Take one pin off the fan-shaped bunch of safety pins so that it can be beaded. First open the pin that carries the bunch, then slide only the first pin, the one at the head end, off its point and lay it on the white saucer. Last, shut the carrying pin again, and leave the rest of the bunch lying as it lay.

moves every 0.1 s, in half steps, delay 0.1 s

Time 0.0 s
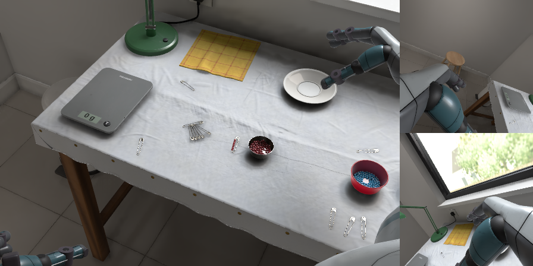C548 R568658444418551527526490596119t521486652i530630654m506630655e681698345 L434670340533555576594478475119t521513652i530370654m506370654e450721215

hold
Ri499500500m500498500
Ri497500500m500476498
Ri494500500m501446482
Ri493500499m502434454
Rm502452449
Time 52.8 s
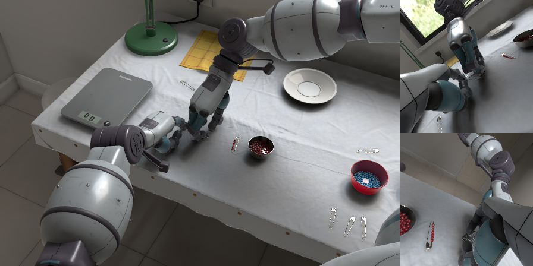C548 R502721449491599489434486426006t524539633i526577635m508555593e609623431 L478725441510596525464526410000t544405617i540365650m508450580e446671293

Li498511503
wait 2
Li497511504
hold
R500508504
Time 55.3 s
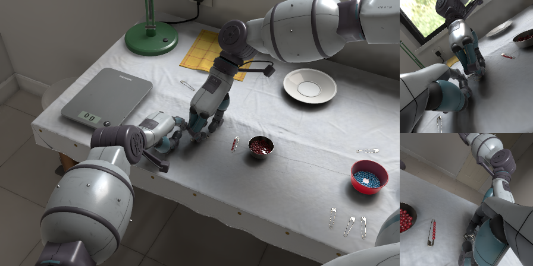C548 R502722449491599489434486427006t524539633i526577635m508555593e609624431 L478725441510596524464526410000t544405617i540364650m508450580e446671293

hold
hold
Li498509503
hold
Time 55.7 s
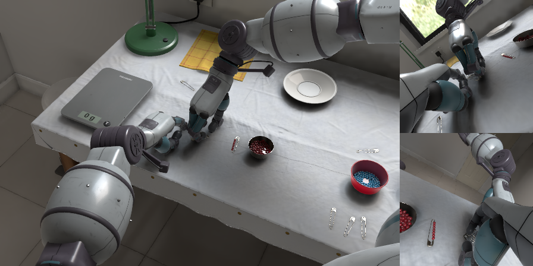C548 R502722449491599489434486427006t524539633i526577635m508555593e608623431 L478725441510596525464527410000t544405617i540364650m508450580e446671293

Ri500499501 L501522503
hold
R501506503 L501524503
hold
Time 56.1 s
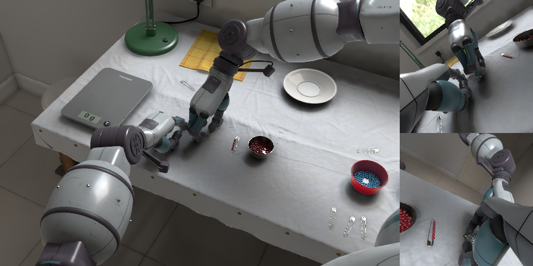C548 R502722449491599489434486427006t524539633i526577636m508555593e608623431 L478725441510596525464527410000t544405617i540364650m508450580e446671293

hold
R498506503 Li498509503
hold
Ri500499500
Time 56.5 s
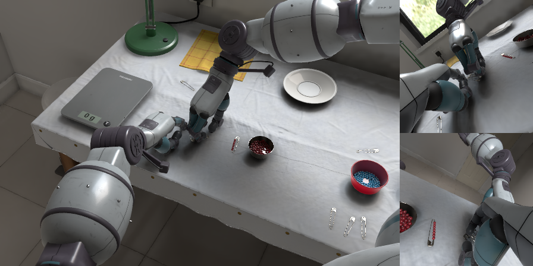C548 R502722449491599489434486427006t524539633i526576636m508555593e608624431 L478725441510596525464527410000t544405617i540364650m508450580e446671293

R500504504501498498500t500501499i500498499
R502504508503496499500t500502500i500499500
R504506509504496498500
R504506509502494497500
